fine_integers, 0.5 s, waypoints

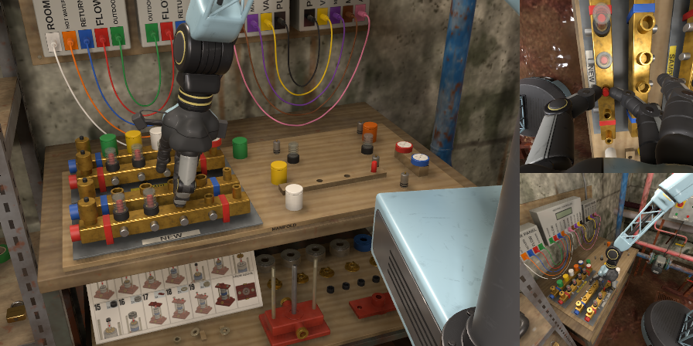R 593 476 99, 2 22 -97, 99 11 4, 10, tips 0 -19 176, 30 94 176, 0 15 177, -30 95 176. Camera -328 396 630, 88 -7 -48, -9 -100 -2
59320,47627,9894,-19953,-22297,-2711,1046,0,-1912,17561,3034,9406,17597,0,1464,17749,-3034,9460,17586

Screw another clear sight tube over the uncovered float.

60807,46095,12069,-19343,-23029,-2665,4158,0,-3561,17569,3034,11964,16105,0,3194,17746,-3034,12076,15964
